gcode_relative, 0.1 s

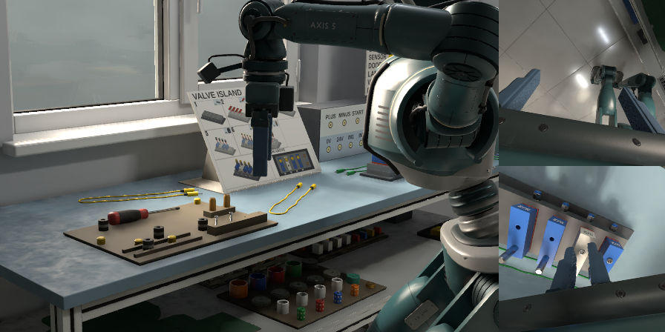R 7 -727 86, 0 0 -100, 7 100 0, 18. L 348 370 259, 0 0 -100, 0 -100 0, 110. Base. Camera 287 1441 475, 7 -98 -21, -100 -8 1

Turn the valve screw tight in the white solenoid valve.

T1 G91 G1 X0.0 Y0.0 Z0.0 A0.0 B0.0 C12.8 S17.7
